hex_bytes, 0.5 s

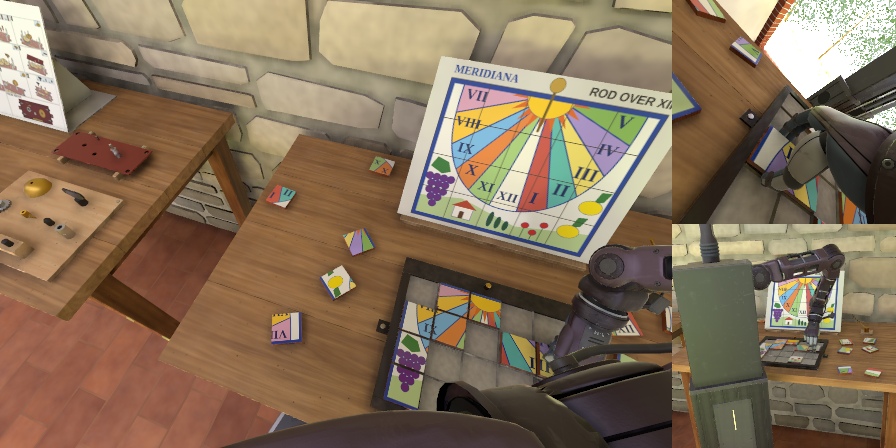R 377 563 94, -5 100 1, -33 -1 -94, 52, tips 13 6 104, 20 70 105, 5 71 105, -9 36 48, -18 35 44. Base. Camera 1432, 0 83 56, 100 0 0

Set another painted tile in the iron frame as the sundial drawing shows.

8008008008008008002F37F678980080188880180087980C8037EF8288047E581E800800800
